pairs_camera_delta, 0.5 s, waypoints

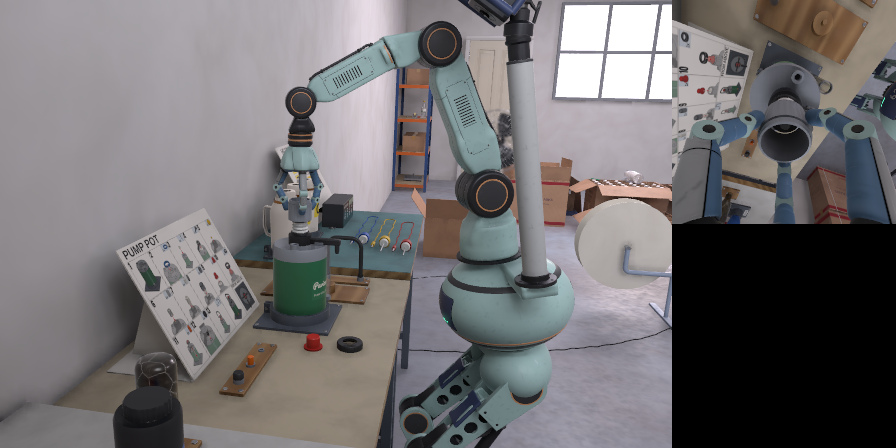R -90 -44 1389, -2 97 24, 95 10 -29, 52, tips 0 -33 146, 31 18 146, -29 17 147. Base. Camera 582, 2 -97 -24

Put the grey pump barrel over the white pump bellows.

position x=+0 y=+12 z=+3 grip=-15 thumb thumb_x=+0 thumb_y=+10 thumb_z=-2 index index_x=-13 index_y=-6 index_z=-4 middle middle_x=+11 middle_y=-8 middle_z=-4 | base forward=+0 left=+0 turn_left=+0.0
